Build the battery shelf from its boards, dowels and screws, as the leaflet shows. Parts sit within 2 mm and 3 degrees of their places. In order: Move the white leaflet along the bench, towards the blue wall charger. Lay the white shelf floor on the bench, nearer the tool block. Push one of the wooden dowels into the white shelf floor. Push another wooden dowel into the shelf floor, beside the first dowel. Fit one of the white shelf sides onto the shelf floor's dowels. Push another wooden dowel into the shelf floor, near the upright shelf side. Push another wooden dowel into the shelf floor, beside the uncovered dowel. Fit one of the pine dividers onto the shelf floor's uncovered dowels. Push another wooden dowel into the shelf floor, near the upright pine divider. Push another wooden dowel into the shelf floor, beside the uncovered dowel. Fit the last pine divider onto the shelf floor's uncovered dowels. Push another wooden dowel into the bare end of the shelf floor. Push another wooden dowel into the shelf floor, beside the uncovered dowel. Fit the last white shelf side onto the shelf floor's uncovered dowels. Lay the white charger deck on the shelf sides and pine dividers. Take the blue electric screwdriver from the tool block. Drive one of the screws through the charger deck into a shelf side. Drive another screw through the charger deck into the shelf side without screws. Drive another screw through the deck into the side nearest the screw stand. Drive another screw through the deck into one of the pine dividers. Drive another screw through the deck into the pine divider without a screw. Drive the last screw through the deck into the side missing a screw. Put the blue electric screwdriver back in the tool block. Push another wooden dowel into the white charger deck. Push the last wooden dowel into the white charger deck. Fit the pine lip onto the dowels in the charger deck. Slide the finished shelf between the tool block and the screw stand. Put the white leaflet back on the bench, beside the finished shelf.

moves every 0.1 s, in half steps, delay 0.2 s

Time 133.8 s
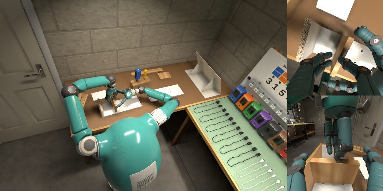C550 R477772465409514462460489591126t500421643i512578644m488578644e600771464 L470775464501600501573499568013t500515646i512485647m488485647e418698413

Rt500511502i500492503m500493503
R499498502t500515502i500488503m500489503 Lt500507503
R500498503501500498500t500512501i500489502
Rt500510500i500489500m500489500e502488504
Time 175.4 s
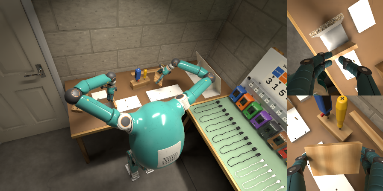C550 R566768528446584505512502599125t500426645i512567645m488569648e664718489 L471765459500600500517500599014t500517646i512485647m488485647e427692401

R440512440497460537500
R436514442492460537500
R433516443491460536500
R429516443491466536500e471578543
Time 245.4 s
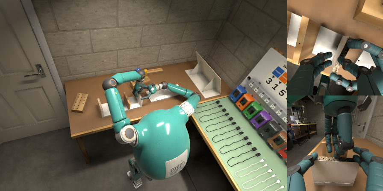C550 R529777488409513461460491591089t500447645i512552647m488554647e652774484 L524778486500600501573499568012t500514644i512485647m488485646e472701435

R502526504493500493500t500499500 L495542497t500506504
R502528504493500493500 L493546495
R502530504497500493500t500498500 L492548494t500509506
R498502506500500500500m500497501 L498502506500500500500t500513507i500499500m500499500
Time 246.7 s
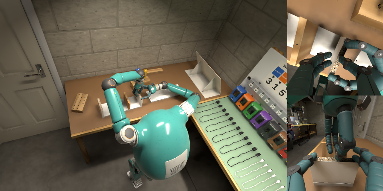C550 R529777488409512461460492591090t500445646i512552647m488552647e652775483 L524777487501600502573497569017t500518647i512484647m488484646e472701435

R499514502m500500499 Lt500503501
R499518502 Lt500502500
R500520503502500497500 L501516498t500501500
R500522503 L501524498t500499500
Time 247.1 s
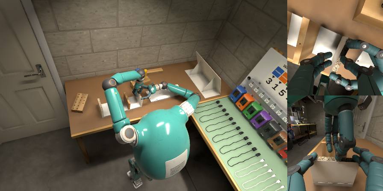C550 R529777488409512461460491591090t500445646i512552647m488552646e651775483 L523777486500600500573500569019t500521648i512485647m488485646e472701435

R500524503m500500501 L501530498496502502500t500499500
R500526503504500498500t500501499 L500538497t500499500
R502530504501500496500 L498544496t500499501
R501534506494502491500 L496548492
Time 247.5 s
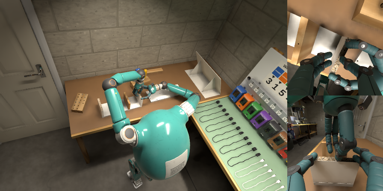C550 R529777488409512460459491591090t500446646i512552647m488553646e651775483 L524778487501600502573498569016t500518646i512485647m488485646e472701436

R501536506491502491500 L494550491
R501538506t500499500m500498501 L492554490
R501538506497500493500
R498504506498500499500m500497501 L497504508500500500500t500505504i500499500m500499500
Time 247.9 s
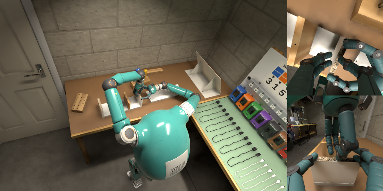C550 R529778488409512461460492591089t500447645i512552647m488554646e651775483 L525779487502600504573496569013t500515644i512485647m488485646e472702436

R497504508498500499500 Lt500506505
R497504505t500498500m500497500 L498506506499500502500t500506504
Rt500500501 Lt500506503i500499500
Lt500506502
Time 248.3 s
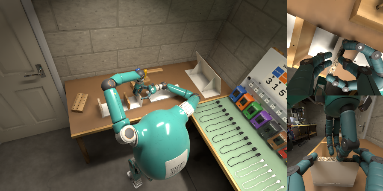C550 R529778488409511461460491591090t500445645i512552647m488552647e651776483 L524778489503600505572494569014t500516646i512484647m488484646e471702435

Rt500499501i500503500m500502500 L500508500t500504501i500501500m500501500
R503490502501500496500t500490500i500511500m500512500 L499498492
R509470504505498489500t500479498i500519500m500524499 L493484483
R525450513505500472500t500476496i500525497m500530495 L484464477498492499500t500501500
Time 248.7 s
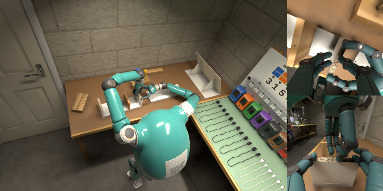C550 R529777488409512461460492591092t500444646i512554647m488552647e652774484 L524778488502600504572495569016t500517647i512484647m488484646e471701435

R547440520502504452500t500485497i500518496m500519495e531346526 L473452472497482498500t500499499i500499500m500498501
R555460526504492456500t500492498m500508497e513380519 L454466458493466495500t500507498i500490500m500490500
R554492528506470470500t500503502i500497502m500494503 L434488441491452491500t500515498i500482500m500482500
R543514525508452479500t500496498i500503498m500501499 L419506434491444489500t500523499i500475500m500475500
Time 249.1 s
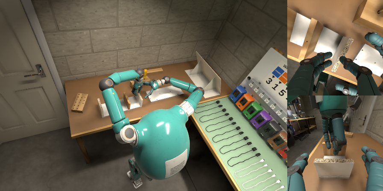C550 R535768491413531462460497591126t500422643i512577645m488579644e656755488 L521771484503600503568496573018t500519647i512485647m488485646e467697431

R533514523513442482500t500497498 L418504433491442489500t500527500i500472500m500472500e422488419
R526514518516440484500 L420504432494442488500t500528500i500471500m500471500
R526514516519438484500 L422502431494442488500t500528499i500471499m500472499
R524516514520438485500 L420502429495442489500t500527499i500474499m500475499
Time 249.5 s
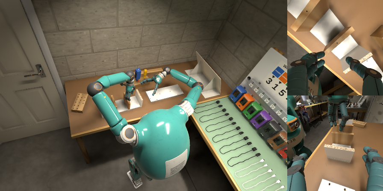C550 R545768496435549442434500575126t500419642i512579643m488579644e648751494 L505769470509600500534496594061t500540646i512462647m488462647e451693416

R524516514521438488500 L419504431496442488500t500518499i500482499m500482499
R525516513521436490500e427484527 L420504432499442487500t500510499
R525516513522436493500e441462522 L422502431499442487500t500503500
R525516513522438496500e456450518 L422502431501442488500t500501500
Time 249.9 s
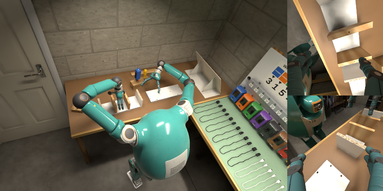C550 R553771500474565429406500534126t500417641i512582642m488581642e628750504 L486770453519598505485498599126t500574645i512427647m488428646e434696386

R528518512524438497500e466446513 L421504428504442488500
R528518512524438500500e478446507 L421504428504444488500t500499500
R528512512524438504500e486444502 L420500429505442489500
R529516511521440508500e496448499 L427512434506444492500
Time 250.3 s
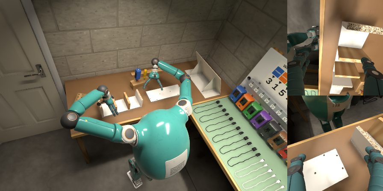C550 R559775502504575434400500494126t500417641i512582642m488581642e622742506 L471770440523596515448499586126t500576645i512426647m488426646e429702364

R531516512520440509500e505450496 L435524440506446492500
R531514512519440511500e516448491 L455530459505460493500
R531516512519438515500e522454489 L476528478504474498500
R530516513516438516500e532476488 L491518491500486500500
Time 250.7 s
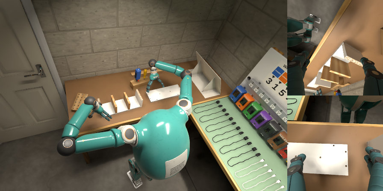C550 R566779506527587458416500446126t500417641i512582642m488581642e622727505 L454773425521593531415501553126t500575645i512426647m488426646e433717332

R532516513515440518500e541490487 L498508499
R531516512511440520500 L500502500500500500500
R531514512510440521500
R534516511507440522500
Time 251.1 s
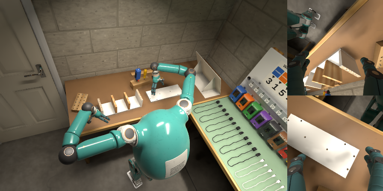C550 R573782509528594482448499414126t500417641i512582642m488581642e630723502 L452776423518593533411501546126t500575645i512426647m488426646e434719329

R535516512504440522500
R534516514501440523500
R534516514500440522500
R540518516497442522500
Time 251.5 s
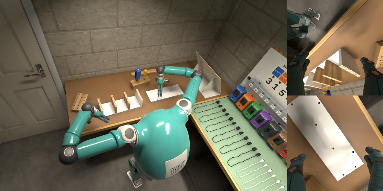C550 R579785511519598496486499401126t500417641i512582642m488581642e641723498 L452776423519592533411501546126t500575645i512426647m488426646e434719329

R545522519495444521500
R545522519497462515500
R537520516498484506500
R522512510
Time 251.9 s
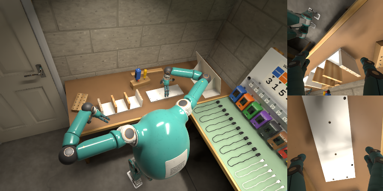C550 R587789515503600499529498404126t500417641i512582642m488581642e654721489 L452776423519592533411501546126t500575645i512426647m488426646e434719329

hold
R502500501
hold
hold
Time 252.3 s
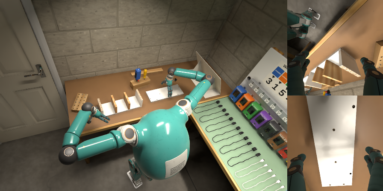C550 R593792517500600498536498407126t500417641i512582642m488581642e658720485 L452776423518592533411501546126t500575645i512426647m488426646e434719329

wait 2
R503512507
R504526512503500500500
R503534509504500501500
R502534504506500502500
R501534498506500502500
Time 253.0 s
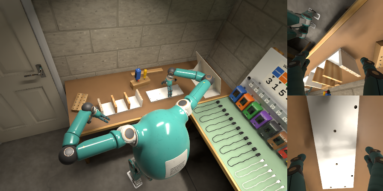C550 R593795519500600500536499407126t500417641i512582642m488581642e657722486 L452776423518592533411501546126t500575645i512426647m488426646e434719329

R501534498506500502500
R501532498506500502500
R501526498503500502500
R498514499503500502500
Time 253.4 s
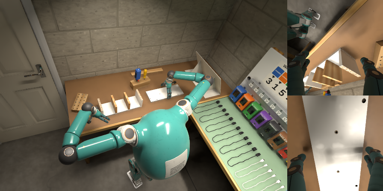C550 R593803519499600504535504407126t500417641i512582642m488581642e658723486 L452776423518592533411501546126t500575645i512426647m488426646e434719329

R500508500502500501500
Ri500499501
Rt500511505i500492505m500492505 L500500503
Rt500514504i500489505m500488505
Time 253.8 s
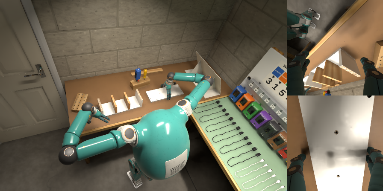C550 R593805519498600505536505407126t500417641i512583641m488583641e658723486 L452776423519592533411501546126t500575645i512426647m488426646e434719329

Rt500511504i500487505m500488505
Ri500486504m500487504 L500500500
Rt500500501i500489503m500489503
Rt500488496i500491504m500491504
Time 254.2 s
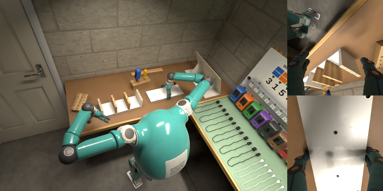C550 R593805519499600503536503407126t500429645i512579643m488579643e658724486 L453776423519592533411501546126t500575645i512426647m488426646e434719330

Ri500494504m500493504
Rm500494504
Ri500491503m500491503
R499508502t500499499i500488503m500489503
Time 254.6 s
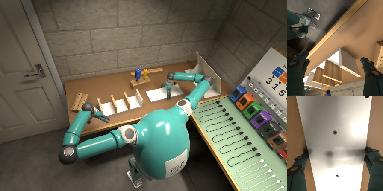C550 R593804519499600503536503407126t500419642i512579644m488579643e658724486 L452776423519592533411501546126t500575645i512426647m488426646e434719329

Rm500488503
Ri500492503m500492503
Ri500490503m500494503
Ri500482503m500486503
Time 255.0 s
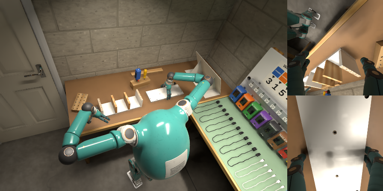C550 R593804519499600503536503407126t500418641i512578643m488578643e658724486 L452776423519592533411501546126t500575645i512426647m488426646e434719329

Ri500480503m500493503
Ri500480503
Ri500493503m500488503
Rm500482503
hold
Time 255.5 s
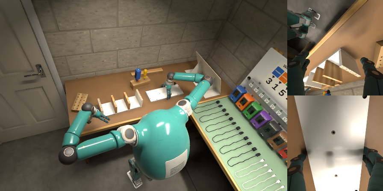C550 R593804518499600503536503407126t500417641i512571643m488576644e658724486 L452776423518592533411501546126t500575645i512426647m488426646e434719329

Rm500481503
Rt500508504i500491503m500492503
Rt500516507i500484504m500486504
Rt500526509i500476505m500478505
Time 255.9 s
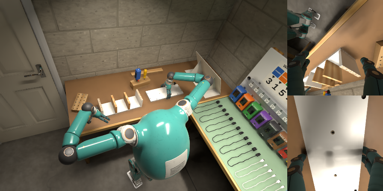C550 R593804519499600502536503407126t500418642i512571644m488569644e658724486 L452776423519592533411501546126t500575645i512426647m488426646e434719329

Rt500531507i500469504m500471505
Rt500528506m500470505
Rt500529506i500467504m500467504
hold
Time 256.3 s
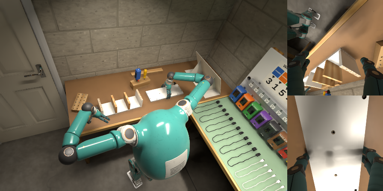C550 R593804519499600503536503407125t500428646i512570645m488570645e658723486 L452776423519592533411501546126t500575645i512426647m488426646e434719329

hold
R499490504
R499468504
R498442503506502502500
R494426498504504501500i500472503m500472503
R481408492502514501500
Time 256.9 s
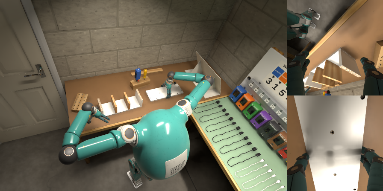C550 R593800519498600504536505407124t500425645i512567646m488567646e659721484 L452776423518592533411501546126t500575645i512426647m488426646e434719329

R469396488500526500500
R464392485500530500500
R463392484500530500500e476484517
R463392484500530500500t500533507e468480522
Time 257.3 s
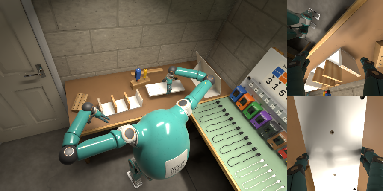C550 R589780517499600506523506403124t500425645i512566646m488566646e657718485 L453776423518592533411501546126t500575645i512426647m488426646e434719329

R463392484500530500500e461478524
R463394484497530500500
R463396484497530500500
R461406483500532500500
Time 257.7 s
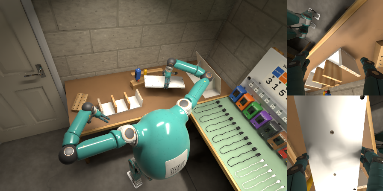C550 R581757514500600506501506400124t500425645i512566646m488566646e650714490 L452776423518593533411501546126t500575645i512426647m488426646e434718329

R458426480500534500500
R453456480500538500500
R448482476500544500500e454476514
R447496475500546500500e458470507
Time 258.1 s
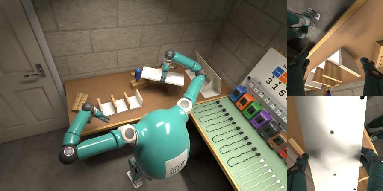C550 R573739510501600505476505403124t500425645i512566646m488566646e638709495 L452776423518592533411501546126t500575645i512426647m488426646e434718329

R445498474500546500500
R444498475500546500500
R444498475502546501500
R446498477500546503500
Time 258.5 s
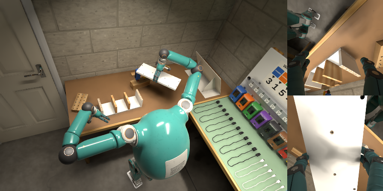C550 R561738504504600504444506417124t500425645i512566646m488566646e627705498 L453776423518592533411501546126t500575645i512426647m488426646e434718329

R447498475499546502500
R447498475499546502500
R447498475500546500500
R447498475500546500500e451480497
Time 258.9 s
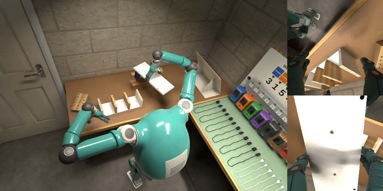C550 R549738499505600503419505441124t500425645i512566646m488566646e616702500 L453776423518592533411501546126t500575645i512426647m488426646e434718329

R445498474500546503500
R445496474500544503500
R447498475500544500500
R446496477500546500500
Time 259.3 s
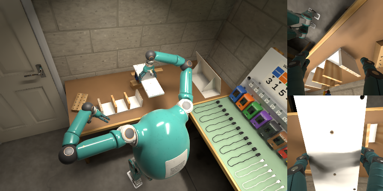C550 R538739494505600501404505472124t500425645i512566646m488566646e605699499 L452776423518592533411501546126t500575645i512426647m488426646e434718329

R446498477500546503500
R447496475500546503500e454482485
R447498475500546500500e451482483
R447498475500546500500e451486483
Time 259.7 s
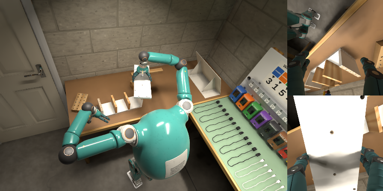C550 R526738489505600500400505506124t500425645i512566646m488566646e594696497 L452776423518593533411501546126t500575645i512426647m488426646e434718329

R447502475500546503500e454488482
R448522476500544503500
R447542475502544501500
R447556475500546500500
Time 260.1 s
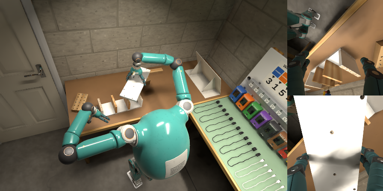C550 R514740483504600498409505540124t500425645i512566646m488566646e583694494 L452777423519593533411501546126t500575645i512426647m488426646e433719330

R447566475499546502500
R448570476500544503500
R447570475500544503500
R448568476500546503500
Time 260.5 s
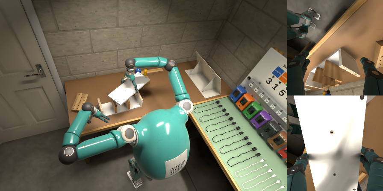C550 R502753478503600497428505569124t500425645i512566646m488566646e572699492 L452776423518592533411501546126t500575645i512426647m488426646e434719329

R450564477500544500500
R459550481500534500500
R470534487500524503500
R487516494500512503500
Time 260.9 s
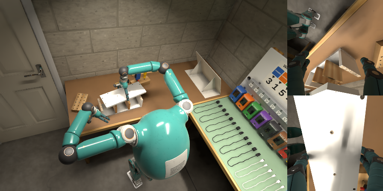C550 R491768473503600496454505589124t500425645i512566646m488566646e562705489 L452776423518592533411501546126t500575645i512426647m488426646e434719329

hold
hold
hold
hold
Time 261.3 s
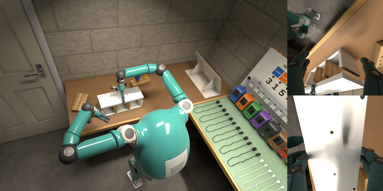C550 R489771472501600496461504592124t500425645i512566646m488566646e561706489 L452776423518592533411501546126t500575645i512426647m488426646e434719329

hold
hold
R500504500
R498512499498502499500
